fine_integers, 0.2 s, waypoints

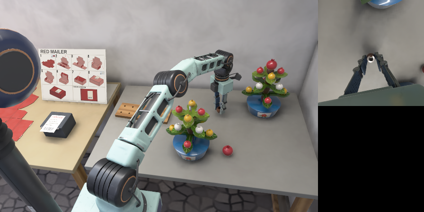R 658 -287 50, 0 -1 -100, -77 -63 0, 30. Base. Camera -312 -261 890, 73 22 -64, 20 -97 -10
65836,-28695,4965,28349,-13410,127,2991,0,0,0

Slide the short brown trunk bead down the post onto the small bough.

65065,-28321,10145,28348,-13406,121,2132,-16,-6,0
